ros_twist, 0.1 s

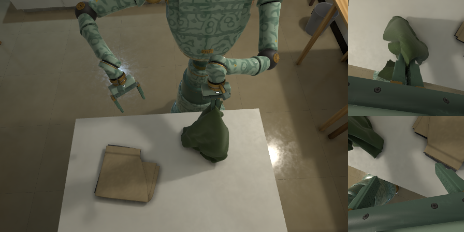R 428 -365 324, 36 28 -89, 55 -83 -3, 104. L 483 2 347, 33 3 -94, 7 -100 -1, 5. Base. Camera 965 -146 1246, -45 -3 -89, 2 100 -4

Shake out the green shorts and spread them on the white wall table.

right_twist: {linear: {x: 0.000, y: 0.000, z: 0.000}, angular: {x: 0.00, y: 0.00, z: 0.00}}
right_gripper: {position: 0.104}
left_twist: {linear: {x: 0.000, y: 0.000, z: 0.000}, angular: {x: 0.00, y: 0.00, z: 0.00}}
left_gripper: {position: 0.000}
cmd_vel: {linear: {x: 0.000, y: 0.000}, angular: {z: 0.00}}
